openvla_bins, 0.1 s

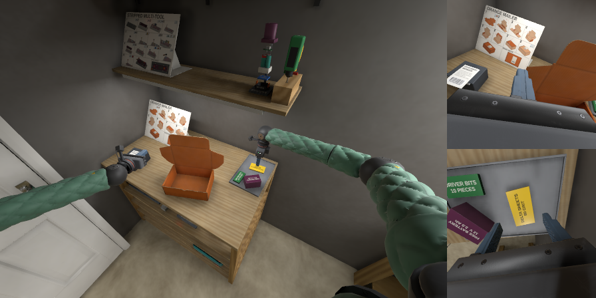R 231 68 1064, -1 74 67, 41 -61 68, 80. L -413 16 869, 16 -43 89, 99 11 -12, 0. Base. Camera 852, 0 -75 -66

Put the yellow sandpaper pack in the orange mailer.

127 137 137 128 128 128 172 128 128 128 128 128 128 0 128 128 128
